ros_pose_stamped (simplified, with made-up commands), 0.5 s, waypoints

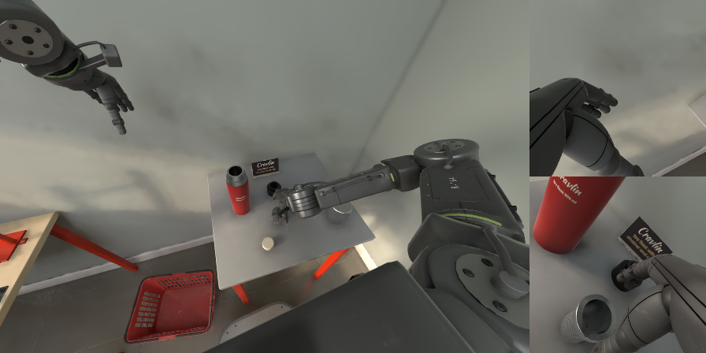R 416 -197 91, -1 1 -100, 100 -2 -1, 81, tips 13 -11 103, 20 89 104, 5 90 105, -8 34 55, -18 32 51. L 562 134 438, 0 0 -100, -100 0 0, 81, tips 13 10 103, 18 -89 104, 3 -90 105, -11 -90 102, -24 -88 86. Base. Camera 127 -28 642, 62 -23 -75, -35 -94 0
right_pose: {position: {x: 0.4161, y: -0.1971, z: 0.0913}, orientation: {x: -0.714, y: -0.700, z: -0.002, w: 0.006}}
right_gripper: {position: 0.0806}
right_thumb: {thumb_x: 0.0127, thumb_y: -0.0106, thumb_z: 0.1032}
right_index: {index_x: 0.0197, index_y: 0.0890, index_z: 0.1043}
right_middle: {middle_x: 0.0054, middle_y: 0.0896, middle_z: 0.1053}
right_ring: {ring_x: -0.0083, ring_y: 0.0336, ring_z: 0.0553}
right_little: {little_x: -0.0182, little_y: 0.0325, little_z: 0.0507}
left_pose: {position: {x: 0.5615, y: 0.1342, z: 0.4376}, orientation: {x: 0.707, y: -0.707, z: -0.001, w: 0.000}}
left_gripper: {position: 0.0806}
left_thumb: {thumb_x: 0.0126, thumb_y: 0.0104, thumb_z: 0.1033}
left_index: {index_x: 0.0177, index_y: -0.0890, index_z: 0.1043}
left_middle: {middle_x: 0.0033, middle_y: -0.0895, middle_z: 0.1052}
left_ring: {ring_x: -0.0105, ring_y: -0.0901, ring_z: 0.1021}
left_little: {little_x: -0.0236, little_y: -0.0879, little_z: 0.0857}
base: {forward: 0.0000, left: 0.0000, turn_left: 0.000}

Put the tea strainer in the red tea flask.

right_pose: {position: {x: 0.4146, y: -0.1934, z: 0.0911}, orientation: {x: -0.708, y: -0.706, z: 0.000, w: 0.000}}
right_thumb: {thumb_x: 0.0125, thumb_y: -0.0103, thumb_z: 0.1033}
right_index: {index_x: 0.0192, index_y: 0.0890, index_z: 0.1043}
right_ring: {ring_x: -0.0084, ring_y: 0.0336, ring_z: 0.0553}
right_little: {little_x: -0.0181, little_y: 0.0325, little_z: 0.0506}
left_pose: {position: {x: 0.5616, y: 0.1339, z: 0.4375}, orientation: {x: 0.707, y: -0.707, z: 0.000, w: 0.000}}
base: {forward: -0.0001, left: 0.0001, turn_left: 0.000}
